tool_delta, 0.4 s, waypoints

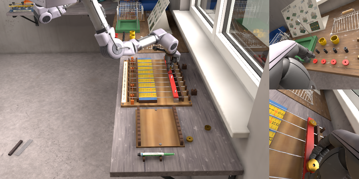R 195 695 1341, 0 100 -1, 35 1 94, 26, tips 15 25 124, 22 67 125, 5 67 125, -12 43 56, -28 40 51. L -282 553 1893, 0 100 0, -76 0 -65, 96, tips 15 12 123, 26 -105 124, 5 -106 125, -16 -106 122, -40 -102 103. Base. Camera 743, -1 53 85, 100 1 0

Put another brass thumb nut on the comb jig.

R499500498498499401499t500500500i500499500m500500500r500500500l500500499 L500500500t500500500i500500500m500500500 B500500500
